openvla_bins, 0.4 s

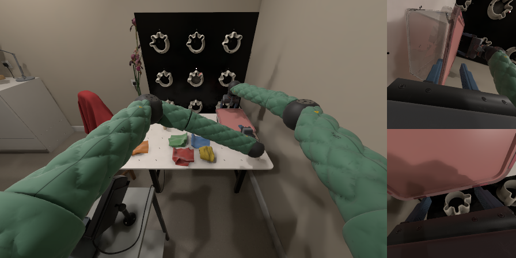R 276 -172 1119, 0 52 85, -100 1 -1, 100. L 281 7 845, -2 -40 92, -1 -92 -40, 40. Base. Head 2 36. Camera 636, 0 -80 -60

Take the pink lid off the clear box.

128 128 128 128 128 128 231 127 121 120 148 128 128 94 128 128 128 128 128
